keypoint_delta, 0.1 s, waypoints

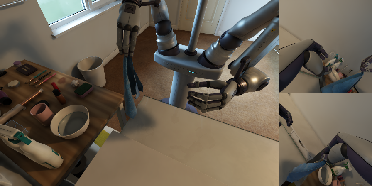R -46 250 431, -19 96 -22, -5 -23 -97, 0, tips 16 45 136, 22 52 137, 5 53 139, -12 52 134. L 163 339 325, -97 7 25, 25 13 96, 36, tips 16 -25 137, 25 -78 138, 6 -78 138, -14 -79 134. Camera 1358, -3 73 69, 100 5 0

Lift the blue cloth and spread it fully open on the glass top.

R492497494505503509499501501t505529487i498483492m500490495r499501500 L505508516491495486499501475t500500500i500500500r500501500
